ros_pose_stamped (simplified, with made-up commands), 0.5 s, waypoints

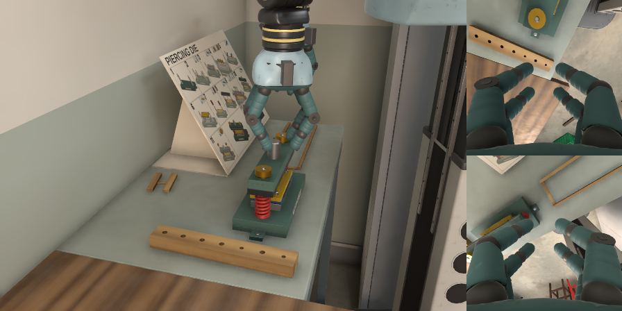R 272 -31 1027, 0 0 -100, -72 -69 0, 26, tips 18 -21 131, 19 21 131, -19 21 131, -19 -21 131. L 319 272 1026, 0 0 -100, -100 -9 0, 26, tips 19 21 131, 19 -21 131, -19 -21 131, -19 21 131. Base. Camera 376 906 1273, 2 -92 -40, -100 -2 -1
right_pose: {position: {x: 0.2719, y: -0.0309, z: 1.0274}, orientation: {x: -0.920, y: 0.392, z: -0.001, w: 0.002}}
right_gripper: {position: 0.0256}
right_thumb: {thumb_x: 0.0182, thumb_y: -0.0207, thumb_z: 0.1306}
right_index: {index_x: 0.0186, index_y: 0.0211, index_z: 0.1308}
right_middle: {middle_x: -0.0186, middle_y: 0.0212, middle_z: 0.1306}
right_ring: {ring_x: -0.0186, ring_y: -0.0213, ring_z: 0.1306}
left_pose: {position: {x: 0.3193, y: 0.2721, z: 1.0264}, orientation: {x: -0.737, y: 0.676, z: -0.001, w: 0.001}}
left_gripper: {position: 0.0262}
left_thumb: {thumb_x: 0.0186, thumb_y: 0.0213, thumb_z: 0.1314}
left_index: {index_x: 0.0186, index_y: -0.0211, index_z: 0.1314}
left_middle: {middle_x: -0.0186, middle_y: -0.0210, middle_z: 0.1315}
left_ring: {ring_x: -0.0186, ring_y: 0.0210, ring_z: 0.1313}
base: {forward: 0.0000, left: 0.0000, turn_left: 0.000}

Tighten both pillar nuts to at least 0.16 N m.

finished: true
